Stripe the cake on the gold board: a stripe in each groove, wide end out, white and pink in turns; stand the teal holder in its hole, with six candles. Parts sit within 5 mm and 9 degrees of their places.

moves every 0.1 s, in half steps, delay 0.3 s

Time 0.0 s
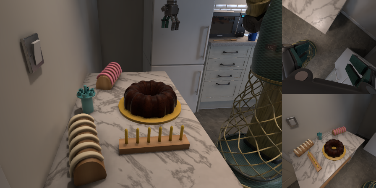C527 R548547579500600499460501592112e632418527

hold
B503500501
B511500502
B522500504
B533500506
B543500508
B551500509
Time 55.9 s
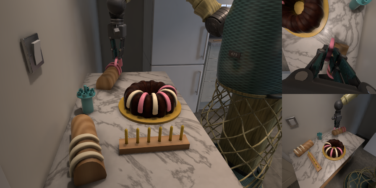C527 R473566480500600500400500506017e519448574

R530502439500424500500e473520471
R530504439499426498500e472520467
R528506438499426498500e473520463
R526510439500424500500e472520461
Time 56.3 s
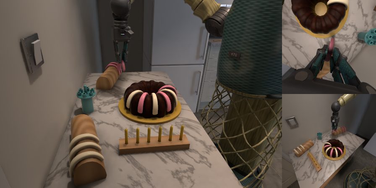C527 R479566467500600500413500450017e513452568

R528512440500424500500e473522458
R530516439500426500500e473524456
R528522440500426500500e472526455
R524534446500432500500e471528453
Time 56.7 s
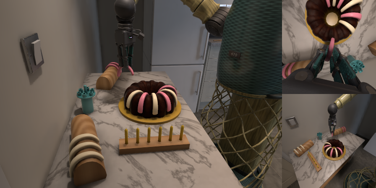C527 R485568454500600500455500411017e507456558

R521544455499442498500e473532456
R514542472499464498500e479526469
R506532487498486501500e488518483
R501518497
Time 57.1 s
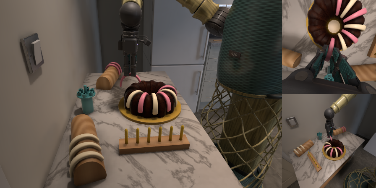C527 R490575442500600501505501400017e501463548

hold
hold
hold
R502512499500498500500
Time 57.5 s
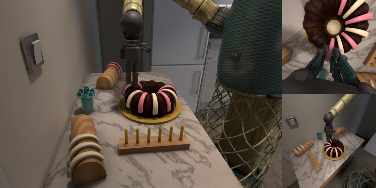C527 R491580440500600500511500401017e499465546

R504524499500494500500
R506528500
R506524500500498500500
R506516500
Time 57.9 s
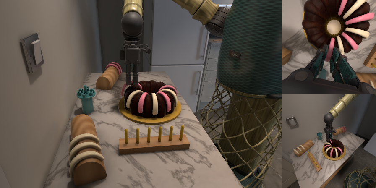C527 R492583440500600500513500401017e498466545

R504510501
R502506499
R502504499500500500510
R502502499500500500505
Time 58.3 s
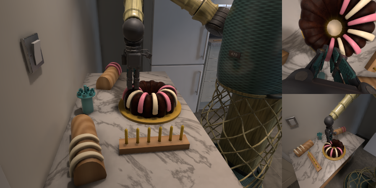C527 R493587440500600500514500401017e498467543

hold
hold
hold
hold
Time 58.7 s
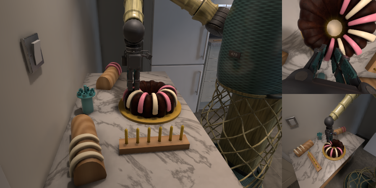C527 R493587440500600500514500401028e498467543

hold
hold
R500496500
R500486500
R501472496500502500500
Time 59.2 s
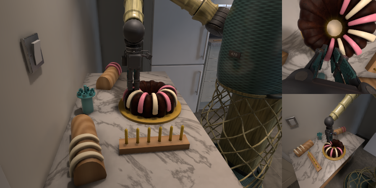C527 R493587440500600500514500401023e498467543

R495454485500516500500e509482497
R487444468500534500503e513476483
R478456448500552500500e513474456
R474474435500566500500e509476434
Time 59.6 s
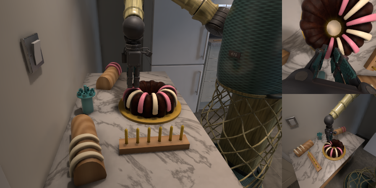C527 R492581439500600500509500400023e499465543

R470488430500572500500e509478421
R470494430500574500500e511484418
R471496432498574501500e511488420
R471498432498574501500e514490422
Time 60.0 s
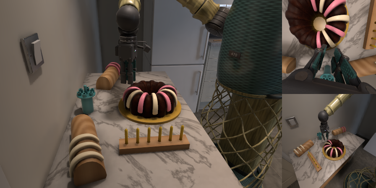C527 R487575428500600500470500405026e501461535

R470500430499574503500e515494419
R470502430499572503500
R471500432498572501500
R471498432498574501500
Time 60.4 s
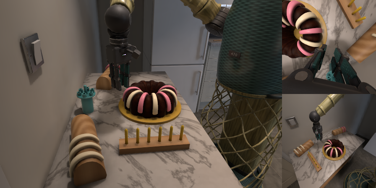C527 R479574411500600500418501442026e504458512

R470498430499574503500
R472502429499572503500e520512422
R473504431498572501500
R470504434498574501500
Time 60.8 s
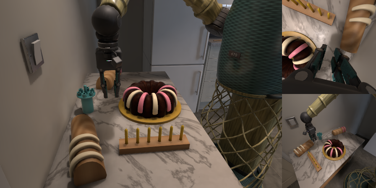C527 R472574396500600500400500495026e509458494

R469504432499574503500
R472508429499572503500
R472510429498572501500e519542424
R471514432498572501500e516550427
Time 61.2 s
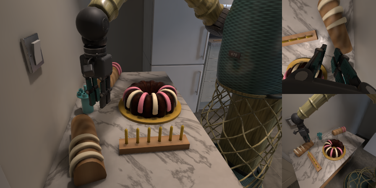C527 R465575381500600500413500549026e513463476

R471524440499566503500e515554432
R478530448499556503500
R487532467498536501500
R493528485500516500500
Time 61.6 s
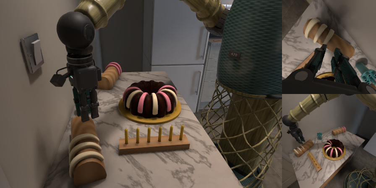C527 R459579366500600500450500587026e517474460

R497516499
hold
hold
R500512500
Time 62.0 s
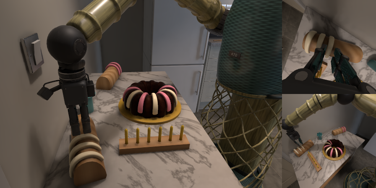C527 R457584361501600501466500594026e518481454

R500526500
R500530500
R500522500
R500514500
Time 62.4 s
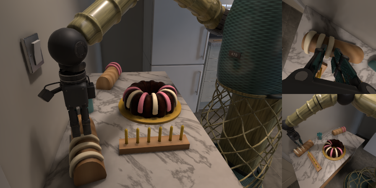C527 R457587361500600500466500594026e518482453

R500510500498500501488
hold
hold
hold
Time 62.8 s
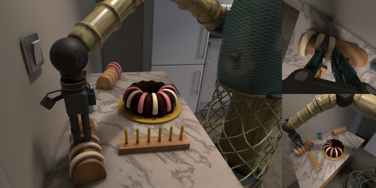C527 R457591361500600500466500594025e517484453

R502498499
R502488499
R500472500
R501444502
R501420502
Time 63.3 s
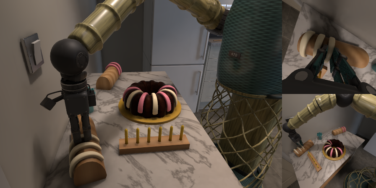C527 R457591361500600500466500594017e517484453

R505404509502502499500e511450521
R510402522502506499500
R521428556500514500500
R535460592500520500500
